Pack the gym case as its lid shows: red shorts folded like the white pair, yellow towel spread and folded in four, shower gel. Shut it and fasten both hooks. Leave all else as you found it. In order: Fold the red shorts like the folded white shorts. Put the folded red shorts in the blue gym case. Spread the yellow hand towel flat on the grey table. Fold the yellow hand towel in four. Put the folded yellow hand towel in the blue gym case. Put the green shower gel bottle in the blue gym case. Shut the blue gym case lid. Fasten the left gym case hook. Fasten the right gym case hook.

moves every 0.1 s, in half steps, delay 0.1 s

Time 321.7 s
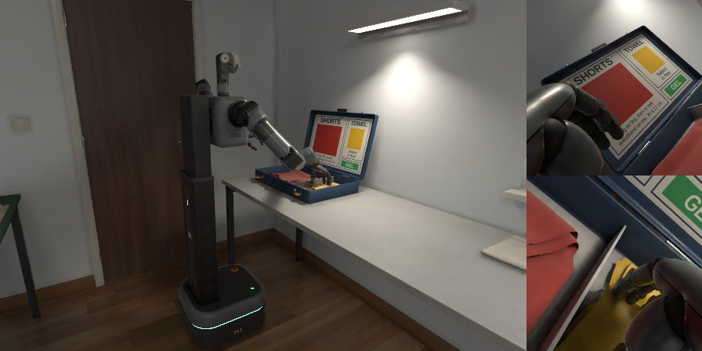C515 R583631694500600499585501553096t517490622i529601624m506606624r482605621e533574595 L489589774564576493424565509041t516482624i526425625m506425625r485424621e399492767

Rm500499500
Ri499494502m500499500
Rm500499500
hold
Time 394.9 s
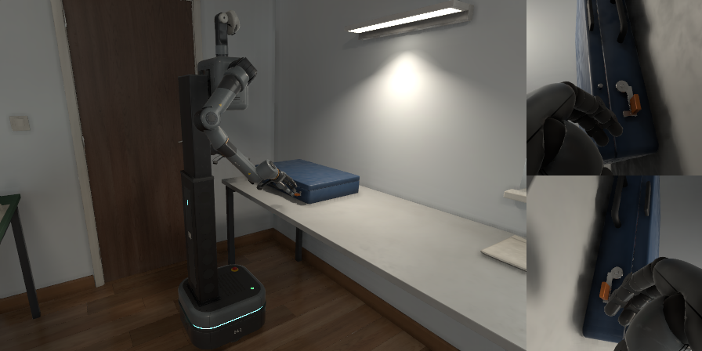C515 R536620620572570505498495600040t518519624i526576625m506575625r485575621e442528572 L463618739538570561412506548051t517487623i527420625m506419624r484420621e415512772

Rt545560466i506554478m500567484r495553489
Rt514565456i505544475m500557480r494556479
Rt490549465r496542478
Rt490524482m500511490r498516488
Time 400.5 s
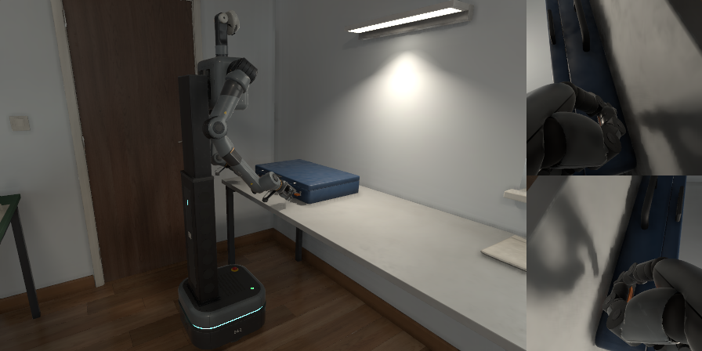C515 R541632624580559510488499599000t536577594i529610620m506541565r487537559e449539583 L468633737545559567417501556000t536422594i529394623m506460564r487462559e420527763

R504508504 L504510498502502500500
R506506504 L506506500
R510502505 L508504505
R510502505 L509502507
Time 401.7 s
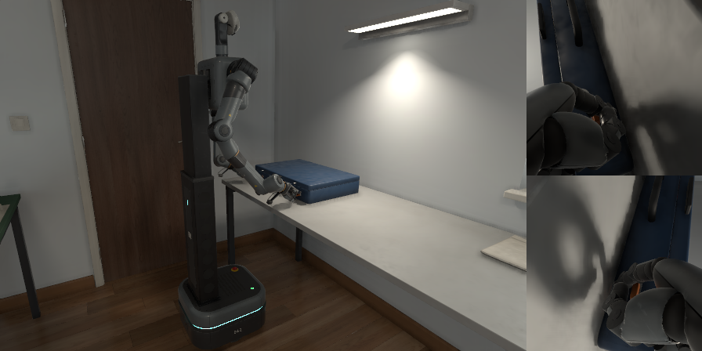C515 R547634628581558511487500599000t536577594i529610620m506541565r487537559e454541583 L473635740546558567418500557000t536422594i529394623m506460564r487462559e422527763

R506490499500498502500 L501490506500502500500e507488511
R506490499 L501490506i500496497
R506490499 L501490506498502500500i500496497
R506490499500498502500 L501490506498502502500i501496496
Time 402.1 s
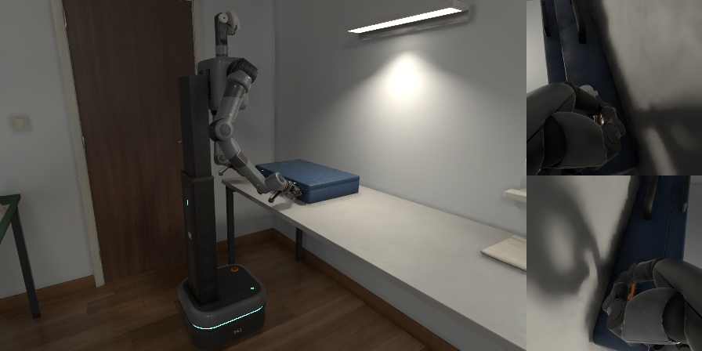C515 R548632627580559512486500599000t536577594i529610620m506541565r487537559e455540581 L473633741547559566418500558000t536422594i529394623m506460564r487462559e423524765

R506490499 L501490506i501495496
R506490499 L502490504i501496495
R506490500500498500500 L504488504498502500500
R504488500500498502500 L502488504i500497498
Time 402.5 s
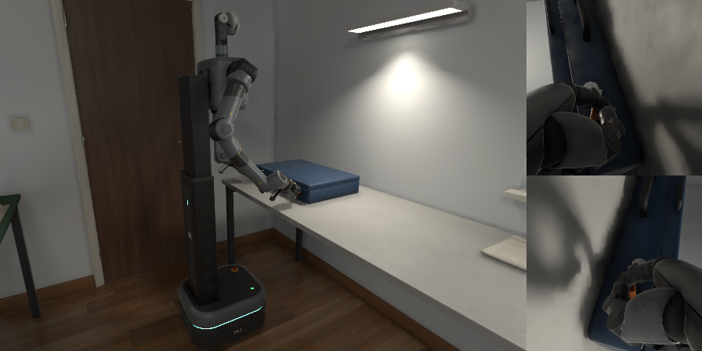C515 R549630627579560512485500599000t536577594i529610620m506541565r487537559e455539578 L473631742547559565419499558000t536422594i529391620m506460564r487462559e423523767

R504488500 L502488504i501494497
R502492500 L502492502498500502500i501494497
R502496500 Li500500501
Ri500500501 L502500500500500500500
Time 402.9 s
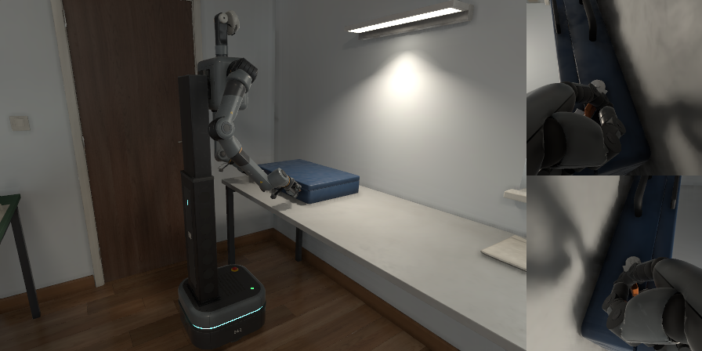C515 R549628627579561513484500599000t536577594i529610620m506541565r487537559e456538576 L473629743547561564420500559000t536422594i530386617m506460564r487462559e422520769

Li500504503
Ri500501500 L498500500i500503502
R500500500i500501500
Ri500500499 Li500501501
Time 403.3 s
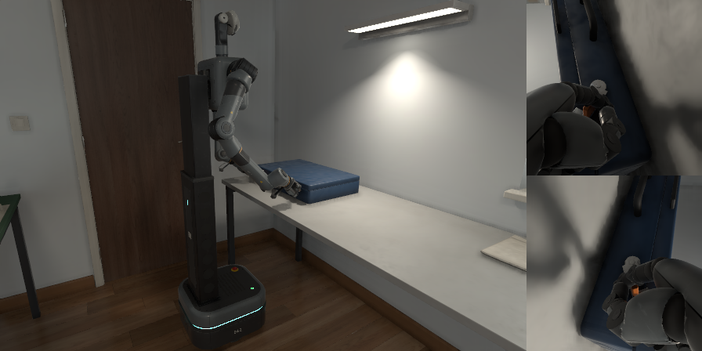C515 R550628627579560513484500599000t536577594i529610621m506541565r487537559e456538576 L474629743547561564420500560000t536422594i530389619m506460564r487462559e422520769

hold
R500500500 L498500500
Ri500502500
hold
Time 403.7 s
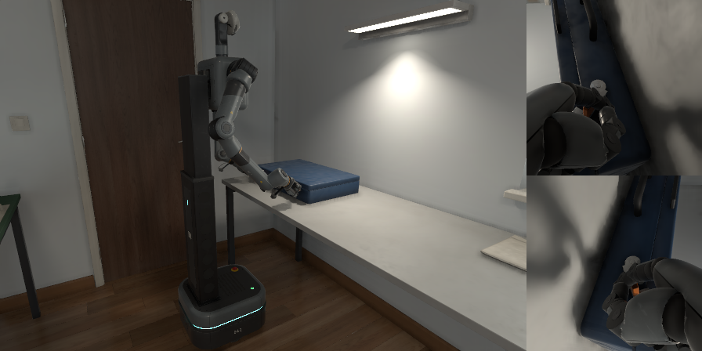C515 R550628627579560513484500599000t536577594i529609621m506541565r487537559e456538576 L473629743547561564420500559000t536422594i530390620m506460564r487462559e422520769

hold
R500496500500500502500 L502498502
R502492500 L502496502498500500500
R502490500500498502500 L504492502
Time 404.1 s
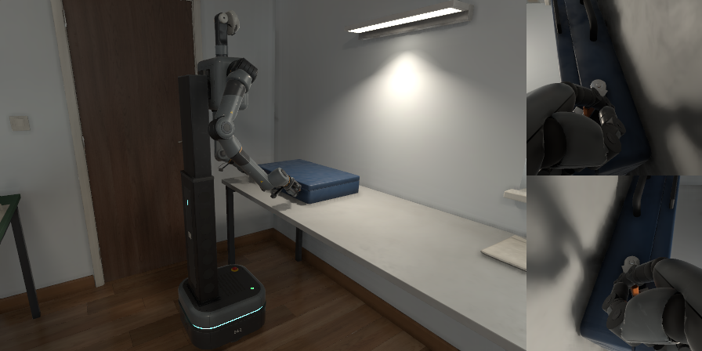C515 R550627627578561513484500599000t536577594i530611621m506541565r487537559e456537575 L473628743547561564420500559000t536422594i530390620m506460564r487462559e422519769

R502488500500498502500 L502490500
R502488500i500499499 L502492500498502502500
R500488502500500502500 L502492500
R500490502500498502500i500501499 L502490502
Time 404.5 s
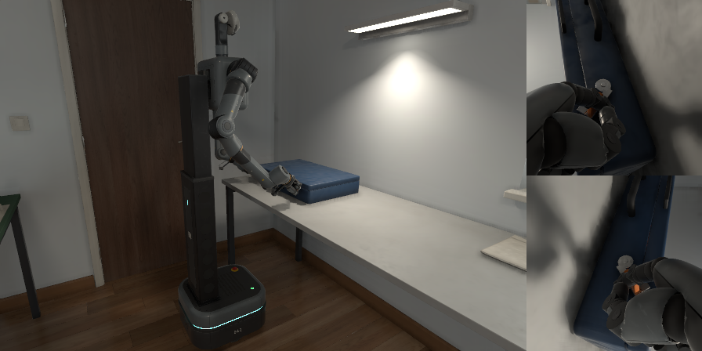C515 R550625627577562513483500598000t536577594i529609621m506541565r487537559e457536572 L474626743547562563420500560000t536422594i530390621m506460564r487462559e422517770

R500488504500498502500 L502490500
R500488504500498502500i500501500 L502492498500502500500
R500490504500498502500i500501500 L502492498
R500490504 L502492500498502500500
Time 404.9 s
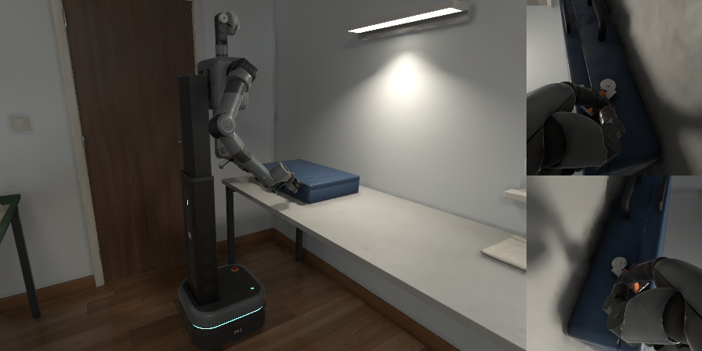C515 R550622628576563515481500598000t536577594i530611620m506541565r487537559e458534569 L474624743548562562421500561000t536422594i530390621m506460564r487462559e422516771

R500488504500498502500 L504492500
R498490506i500499500 L504492498
R498490506 L504492498500502502500
R498492504500500502500 L502492498
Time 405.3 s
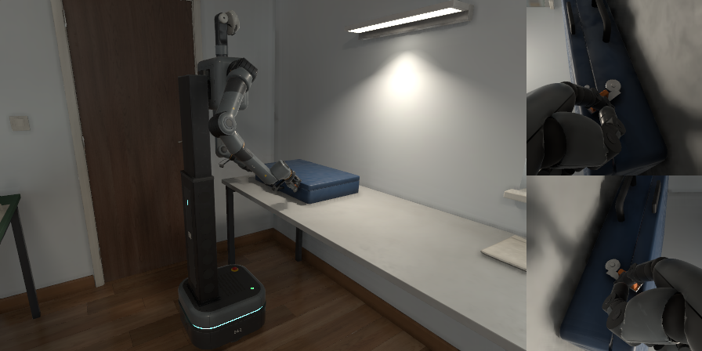C515 R549620629575564515480500598000t536577594i530610621m506541565r487537559e458533567 L475623743548563561421500562000t536422594i530390621m506460564r487462559e422514772

R500496504
L500498500498500500500
hold
hold
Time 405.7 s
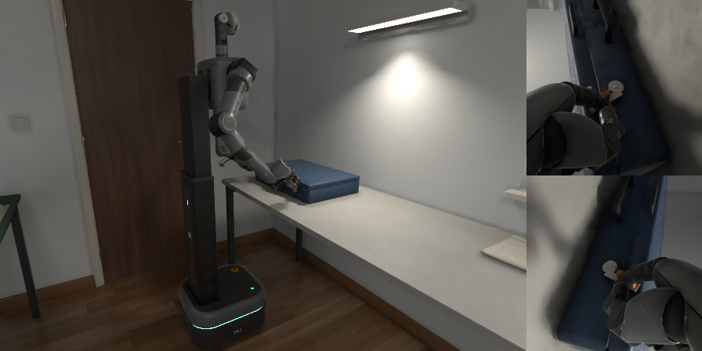C515 R549619629575565515480500598000t536577594i529610621m506541565r487537559e459532566 L475622743548564560422500562000t536422594i530390621m506460564r487462559e422513773

Ri500501500
hold
L502500500
L504500500
R500500500500500500500
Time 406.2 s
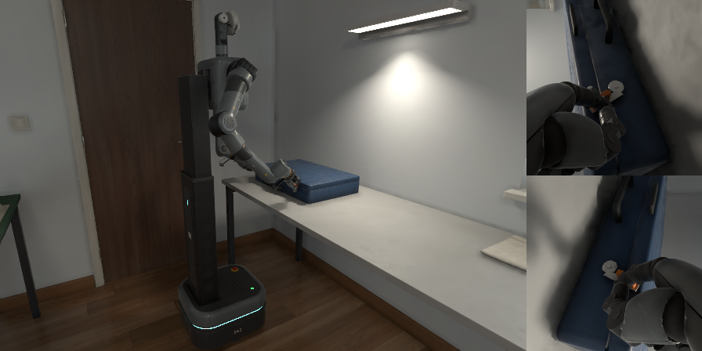C515 R549619629575565515480500598000t536577594i530610621m506541565r487537559e459532567 L475622743548564560422500562000t536422594i530390621m506460564r487462559e422513773

hold
hold
R500498500 L500498498
R500496502 L500494496
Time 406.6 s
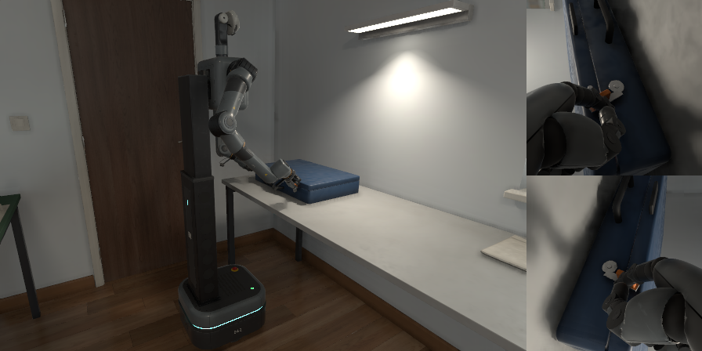C515 R549619629575565516479500598000t536577594i530610621m506541565r487537559e459532566 L475622743548564560422500562000t536422594i530390621m506460564r487462559e422513773

R500494504 L500492496
R498494504500498500500 L502494496
R498496504 L502494496500502502500
R498496504 L502494496e508492505
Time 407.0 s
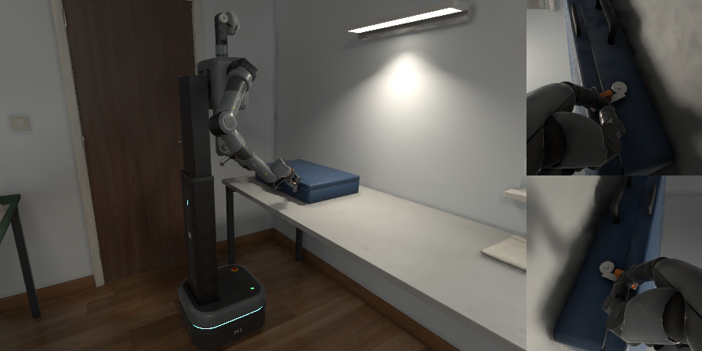C515 R549618630575565516479500598000t536577594i530610621m506541565r487537559e459532566 L476621742548564560422500562000t536422594i530390621m506460564r487462559e422512773

R500496504500500502500 L502494496
R500496506 L504494494498500500500
R498496506 L502494496
R498496504500498500500 L502494496498502500500
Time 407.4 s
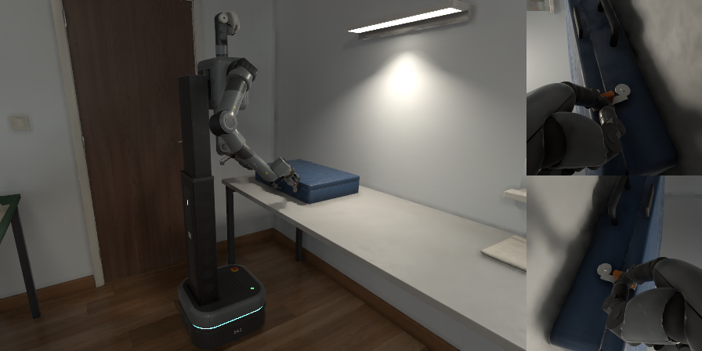C515 R548617631574565516479500598000t536577594i530610621m506541565r487537559e459531565 L476619741548565560422500563000t536422594i530390621m506460564r487462559e422511774

R498496504 L502494496
R498496506 L504494496
R498496506500500502500 L504496496500500502500
R498496506 L504496494500502502500
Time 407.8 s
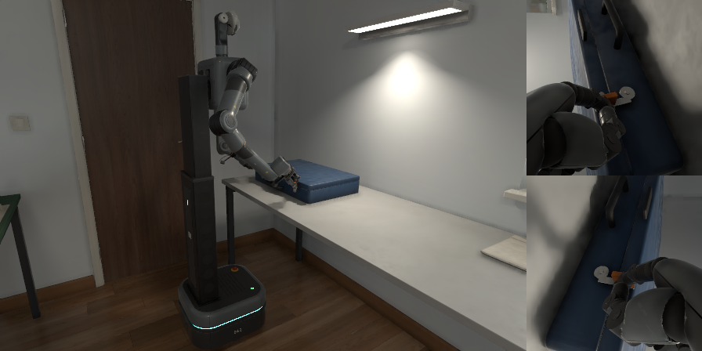C515 R548617632574566517478500597000t536577594i530610621m506541565r487537559e460530564 L477618740548565559423500563000t536422594i530390621m506460564r487462559e423511774

R498496504i500500499 L502496494
R498496506 L502496496
L502496498498500500500
hold
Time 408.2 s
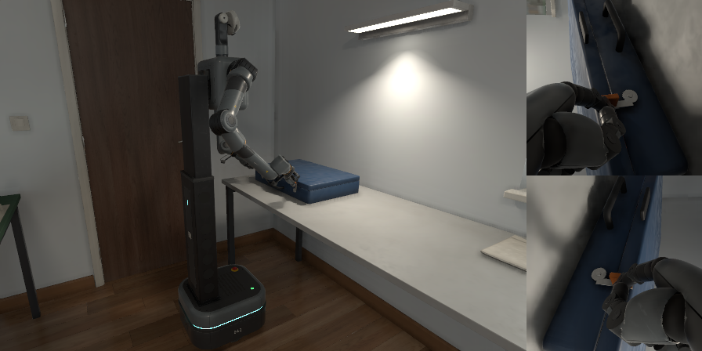C515 R547616632573566517478500597000t536577594i529607621m506541565r487537559e460530563 L478617739548565558423500564000t536422594i529391621m506460564r487462559e423510774

Ri501504499
Ri501505499
hold
Ri501505498 L502500498i500498500
L502500498500502500500
Ri501505498 L502500498
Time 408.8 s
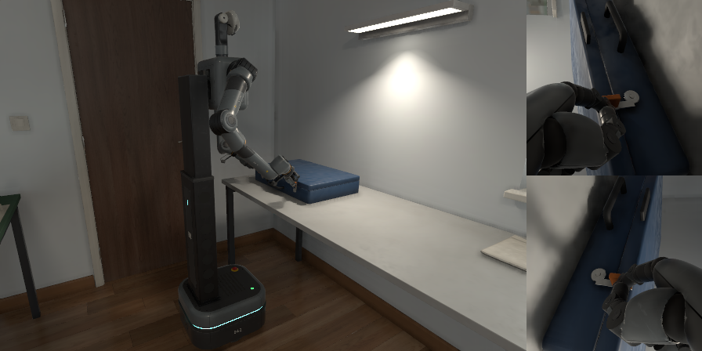C515 R547616632573566517478500597000t536577594i529608621m506541565r487537559e460530563 L478617739548566558423500564000t536422594i529391621m506460564r487462559e423510774

L502502496i500499499
hold
Ri501506498 Li500496498
Ri501507497 Li500496498
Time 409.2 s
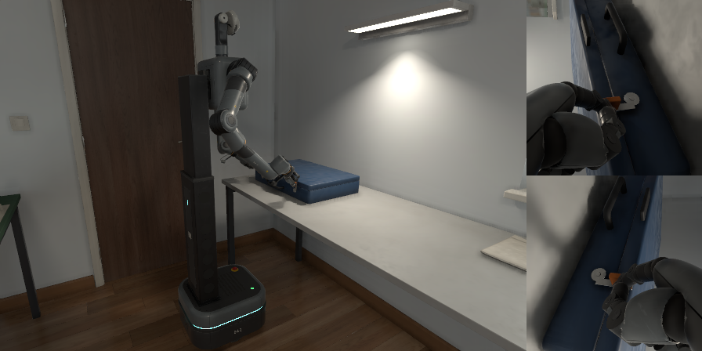C515 R547616632573566516478501597000t536577594i529608621m506541565r487537559e460530563 L478617738549566557424500565000t536422594i529393622m506460564r487462559e423510774

Li501494498
Li501494497
R498498500i501507497 L496498502500500502500i501493497
R497496490502500500500 L488496505
R490490479502498500500i501507497 L478490502i501494498
R480482472502496500500 L466482495500502500500i500499499e470486503
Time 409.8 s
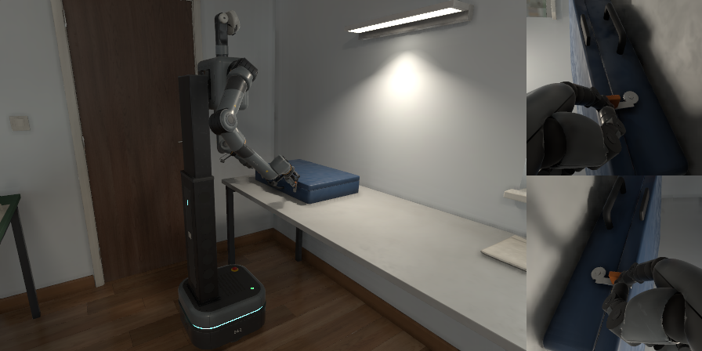C515 R547615630573566517477500597000t536577594i530614619m506541565r487537559e459529562 L476616739548566557424500565000t536422594i530387619m506460564r487462559e421509775

R472476470500494500500i500499501 L461476491500506500500i500503501e461480505
R470476469500494500500i500495502 L459476489500506500500
R472472472500492500500 L461474487500506500500
R472466472500490500500 L461468485500508500500i500501501e465470505
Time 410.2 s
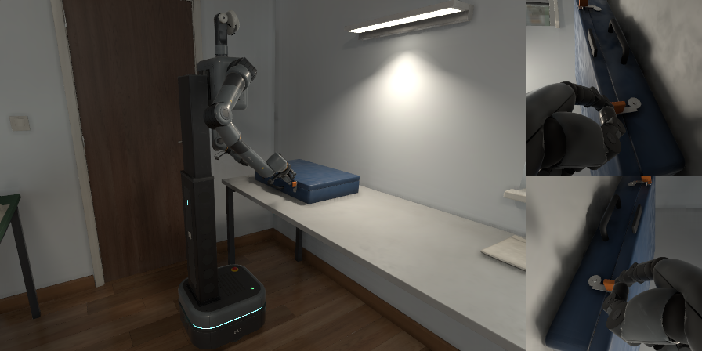C515 R540609624572566521472500596000t536577594i530611620m506541565r487537559e455521557 L467611736551566555427500568000t536422594i530389620m506460564r487462559e414504776

R470462473500490500500i500499501 L463462485500510500500e459464505
R468460473500490500500 L463460485500510500500
R468460473500490500500 L461460485500510498500e464464501
R470458473500490500500i500499500 L461460485500510498500e458460499
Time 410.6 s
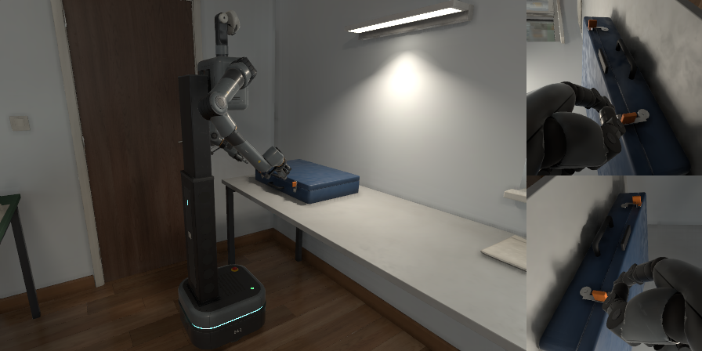C515 R533601618570566526465500594000t536577594i530611621m506541565r487537559e451511552 L459602733555566551432500574000t536422594i530390621m506459564r487462559e406496777

R470458475502490500500 L461460485500510500500
R470460473502490500500 L465460485500510500500
R476470480 L473470488500508500500
R489488491500498498500 L486486495e484484497
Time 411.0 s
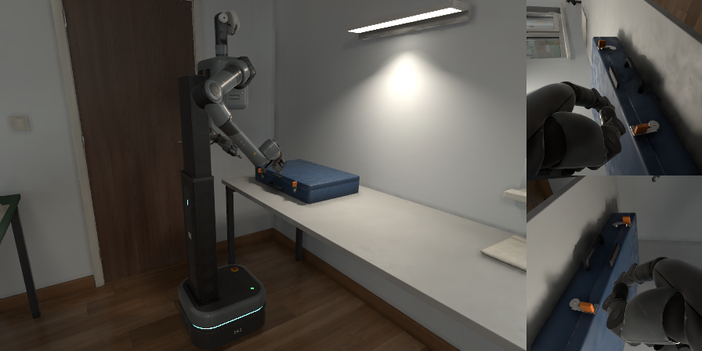C515 R527592613568566531459499591000t536577594i529610621m506541565r487537559e447501549 L451594729558566547438500578000t536422594i530390621m506460564r487462559e400488776

hold
hold
hold
hold
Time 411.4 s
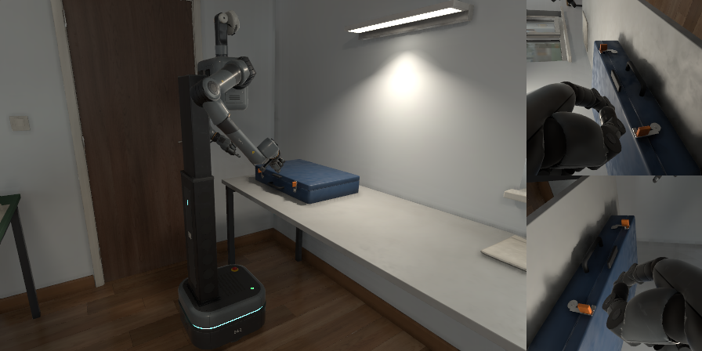C515 R527592612569566531459499591000t536577594i530610621m506541565r487537559e446501550 L451593729558566547438500578000t536422594i530390621m506460564r487462559e399487776

R500500500
hold
R500500500
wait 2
Rt500499502m500499500
Rt498485515i500499501m500498512r500499505
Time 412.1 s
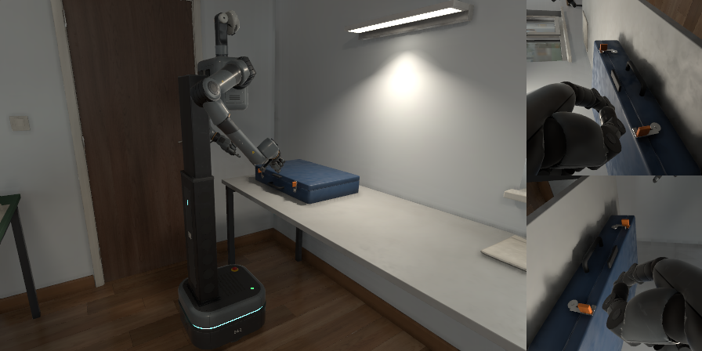C515 R527592612569566531459499591000t536577594i530610621m506541565r487537559e446501550 L451593729558566547438500578000t536422594i530390621m506460564r487462559e399487776

Rt493456530i500498502m500511540r501497524
Rt487429528i499495503m500542556r499526556
Rt486431516i500496502m500565546r496562557
Rt487448501i500498501m500557523r495566538
